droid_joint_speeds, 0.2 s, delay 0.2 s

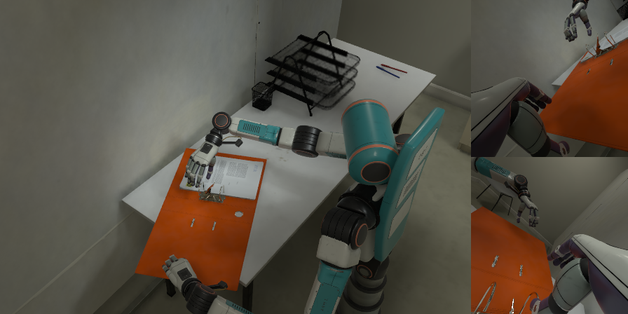R joints 75 -4 -40 31 91 -79 -78, 643 115 126, -4 34 -94, -12 93 34, 70, tips 15 5 122, 21 90 123, 4 90 123, -12 91 120, -28 91 103. L joints -9 34 32 105 82 -55 -45, 467 423 46, 45 -21 -87, -82 29 -49, 69, tips 15 -5 122, 21 -90 123, 4 -90 123, -12 -91 120, -28 -91 103. Torso joints 327. Camera -258 1068 1434, 46 -58 -67, -78 -62 1

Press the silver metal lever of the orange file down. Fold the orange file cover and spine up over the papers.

[-0.20, 0.11, -0.02, 0.33, -0.04, 0.07, 0.13, 0.25, 0.000, 0.000, 0.000, 0.000, 0.000, 0.000, 0.000, 0.000, 0.000, 0.000, 0.000, 0.000, 0.000, 0.000, 0.000, -0.01, -0.11, -0.06, -0.07, 0.02, 0.07, -0.16, 0.25, 0.000, 0.000, 0.000, 0.000, 0.000, 0.000, 0.000, 0.000, 0.000, 0.000, 0.000, 0.000, 0.000, 0.000, 0.000, 0.000]
